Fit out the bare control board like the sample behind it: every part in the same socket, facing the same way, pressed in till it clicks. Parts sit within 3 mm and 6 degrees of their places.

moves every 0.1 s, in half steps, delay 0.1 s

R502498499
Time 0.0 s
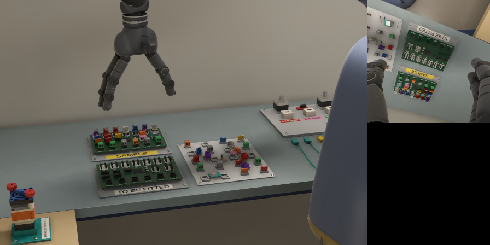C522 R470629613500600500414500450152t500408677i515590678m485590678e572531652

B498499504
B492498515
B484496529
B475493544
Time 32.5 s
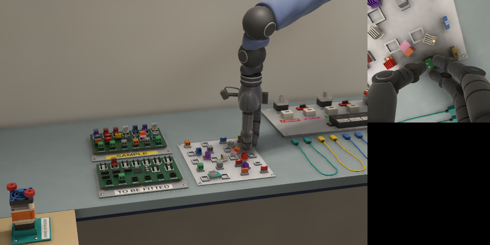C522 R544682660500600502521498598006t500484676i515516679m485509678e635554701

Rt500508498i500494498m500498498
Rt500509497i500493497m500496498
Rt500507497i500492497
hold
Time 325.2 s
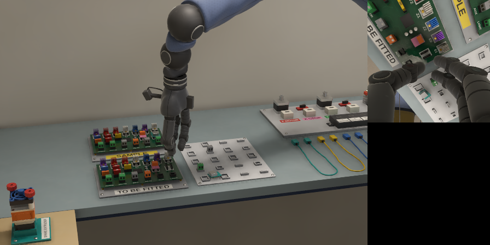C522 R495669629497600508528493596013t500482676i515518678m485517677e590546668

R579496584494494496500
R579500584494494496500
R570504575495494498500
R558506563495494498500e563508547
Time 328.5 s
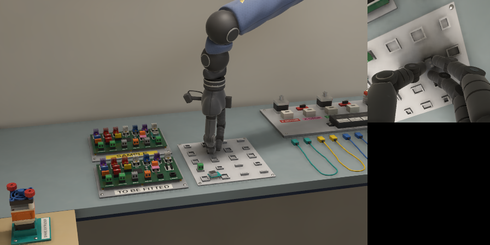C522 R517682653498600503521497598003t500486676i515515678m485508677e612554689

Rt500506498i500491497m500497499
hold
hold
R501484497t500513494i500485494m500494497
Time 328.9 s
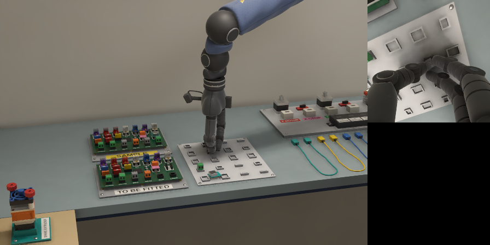C522 R517682653498600503521497598000t500487676i515515678m485504676e612554689

R501472497t500524487i500477489m500486492
R497462495t500529483i500472486m500482490
R495460489502500499500i500471486
R481456471502502499500i500470485
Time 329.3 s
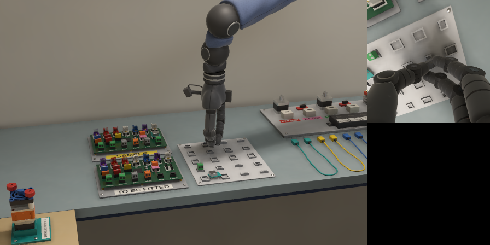C522 R517676653498600504521497598000t500490675i515515678m485499673e613550688

R465458452504504500500e462474463
R448468430505504502500t500526485e439478448
R435480414508506503500
R431494405508506503500
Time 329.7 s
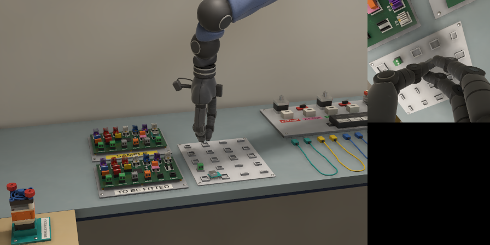C522 R507669640498600507524494597000t500490675i515515678m485499673e601545678

R428498404508508503500
R428498404508508503500
R431500405508506503500e415506415
R438506415506506504500e425510421
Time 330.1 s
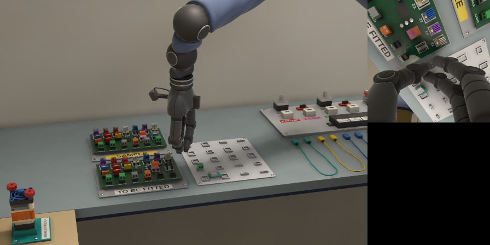C522 R492670620497599513529488595000t500490675i515515678m485499673e583546661

R449514427506506504500
R464524451
R481530471
R493524490
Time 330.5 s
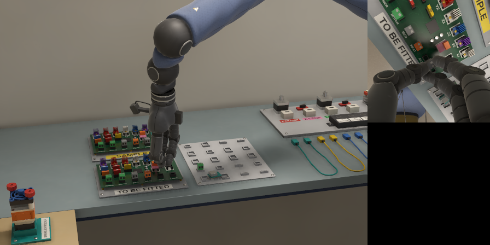C522 R483675609497599516532486594000t500490675i515515678m485499673e573549650

R498512496t500526486i500469484
R501502497
hold
hold
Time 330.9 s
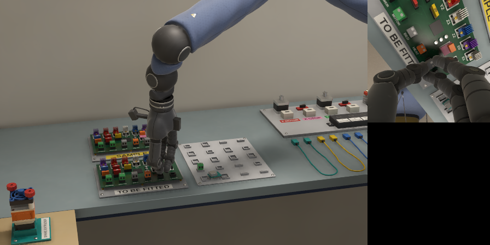C522 R483677609496599516532486594000t500490675i515515678m485499673e572551650

R501498497
hold
R501500497498504501500
R502500499494506501500
R504502500
R504504500
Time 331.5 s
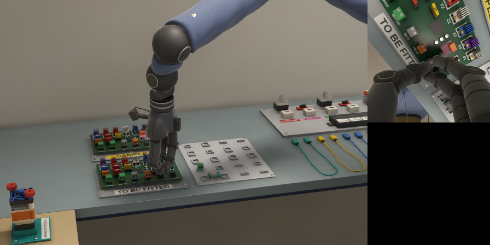C522 R483677609496599513534489593000t500490675i515515678m485499673e573552653

R503506496
R503506496
R503508496
R501512497t500525486i500468483
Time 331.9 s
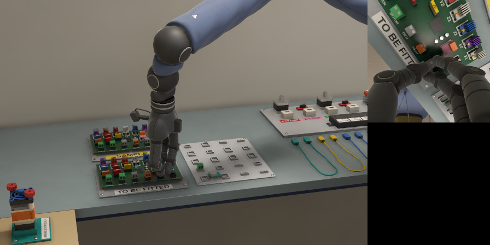C522 R484678609496599513534489593000t500490675i515515678m485499673e573553653

hold
R501508497
R501508497
hold
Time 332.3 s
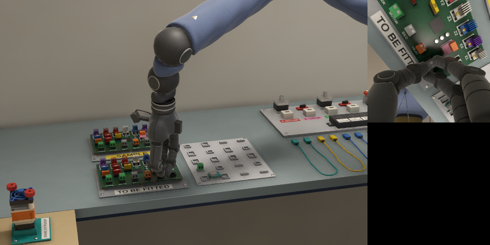C522 R484679609496599513534489593000t500490675i515515678m485499673e572553653

R501508497
R501512497
R501516497
R501518497
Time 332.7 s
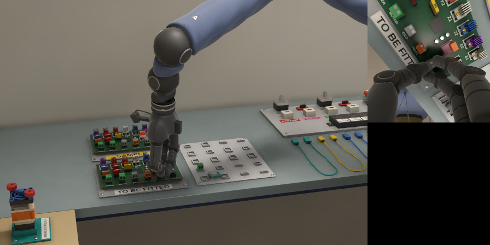C522 R484679609496599513534489593000t500490674i515515678m485499673e572553653

R501520497t500528484i500472488
hold
R504518498
hold
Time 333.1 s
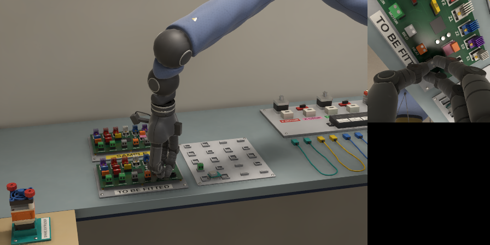C522 R484681609496599513534489593000t500491674i515516678m485499673e572554653

hold
R502504499t500521489i500478491m500490495
R502496499t500507497i500492498m500496499
R502496499t500499500i500501500m500501500
R501494497t500498500i500502500m500502500
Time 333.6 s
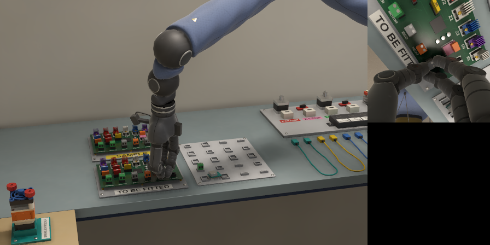C522 R484680609496599513534489593000t500490675i515517679m485500674e572554653

R501484497t500498499i500503499m500503499
R504472498i500503500m500504500
R508462503m500503500
R517458507498498501500t500497501i500499500m500509502
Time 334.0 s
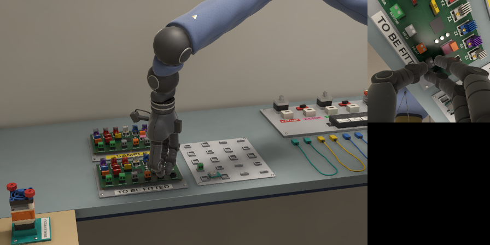C522 R484677609496599513534489593002t500487674i515520678m485503673e574551653

R536462518495494498500t500496502i500497500m500511503
R558468532494492496500t500495502m500511504e553478549
R573482544493490495500m500508503
R582492549491488495500t500497501m500505502
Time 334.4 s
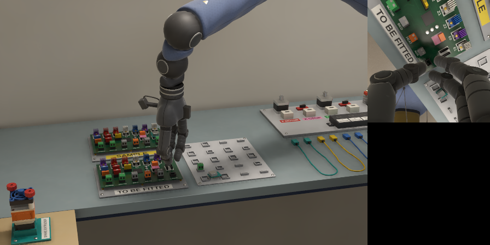C522 R493670614496599509530492595010t500483676i515518678m485514677e585546663

R578500544491488495500
R565508537493490495500
R545516524496492496500
R529520513496496497500m500501500
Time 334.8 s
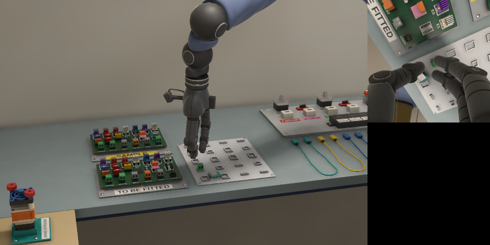C522 R508671624498600504522497598014t500481676i515518678m485517678e597547675

R515518504
R505510502
R502504499
hold
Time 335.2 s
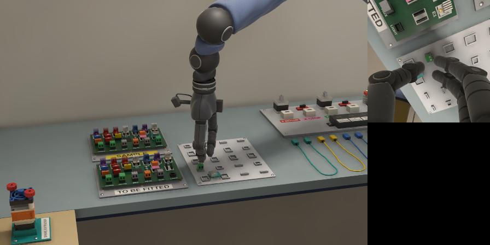C522 R511674625499600502521498598014t500481676i515518678m485518678e598549677

hold
hold
R501506497502500499500
R500516496504500500500
R500522496504500500500e484506490
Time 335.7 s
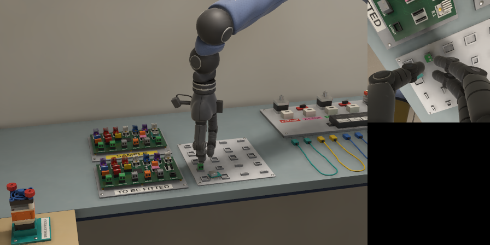C522 R511676625499600503521497598014t500481676i515518678m485518678e596550677

R501522497e487510495
R501520497
R501516497
R501512497
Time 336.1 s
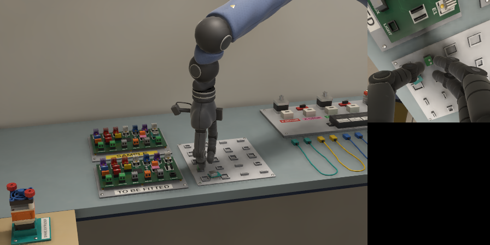C522 R511681625500600505521496598014t500481676i515518678m485518678e595552676

R500506496
hold
R501498497
Rt500504500i500495500m500496500
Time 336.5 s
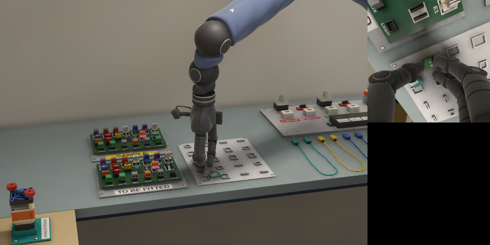C522 R511682625499600505521496598014t500481676i515518678m485518678e594552676

Rt500505500
Rt500505500i500494500m500495500
Rt500499500i500499500m500495500
Rt500499500m500495500
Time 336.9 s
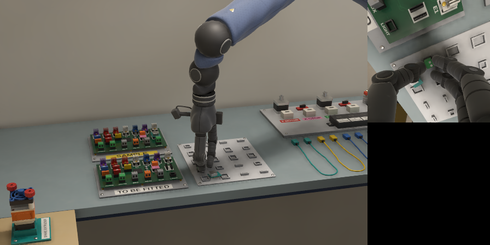C522 R511682625499600504521496598007t500484677i515515679m485513678e594552676

Rm500495500
Rt500501500i500498499m500498500
Rt500504498i500495498m500499499
Rt500507497i500493497m500498498
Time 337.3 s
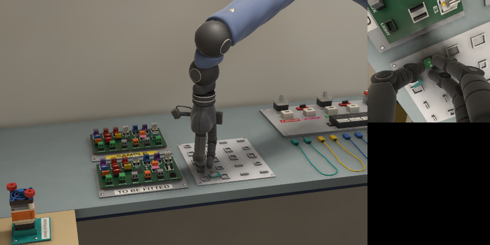C522 R511682625499600504521496598005t500484677i515514678m485509678e594553676

Rt500509497i500492497m500497498
hold
Rt500506498
hold
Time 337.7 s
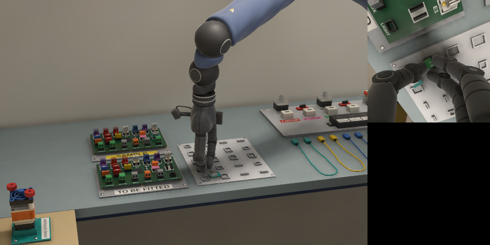C522 R511682625499600504521496598002t500486676i515514678m485506676e594553676

hold
R501486497t500513494i500485494m500493497
R501474497t500524488i500477490m500485493
R498466496t500529483i500472486m500482490
R496464496i500471485
R485458487503502501500t500527484i500469484m500486492
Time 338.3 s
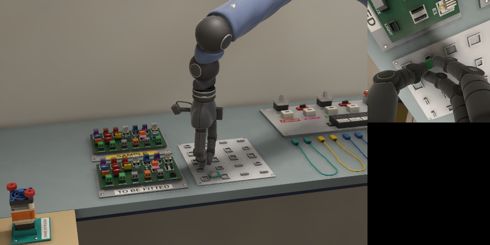C522 R510677625499600504521496598000t500489675i515515679m485499673e596549676

R471454477507506501500i500468484m500487493
R449464460511510504500t500526485
R434482448512512505500
R431502447512512505500e431502427
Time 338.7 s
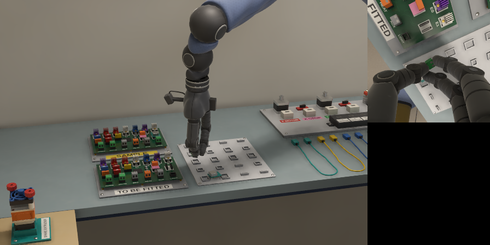C522 R502670619498600509526492596000t500490674i515515679m485499673e587546666

R442514455511510504500
R463524469508506503500
R480528483
R492522493
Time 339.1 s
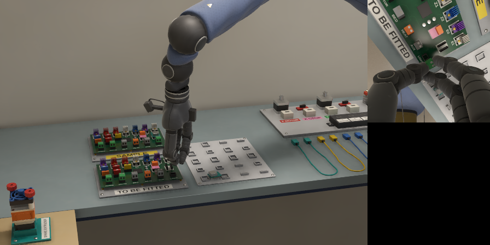C522 R492674612497599516532486594000t500490674i515515679m485499673e577548655

R498512496501500502500
R501504497
hold
hold
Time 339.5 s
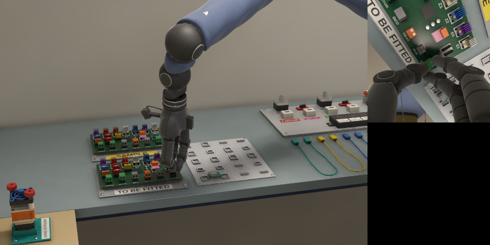C522 R491677611496599516532486594000t500490674i515515679m485499673e576549655

hold
R504500498498498501500
R505502497
R506504499498498501500t500525486i500467483
R505504497
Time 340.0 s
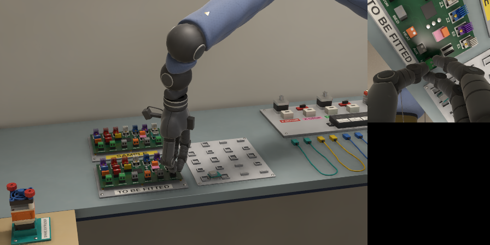C522 R492677611496599515531487594000t500490674i515515679m485499673e577550657

R504504498
R503506496
R501510497
R501512497
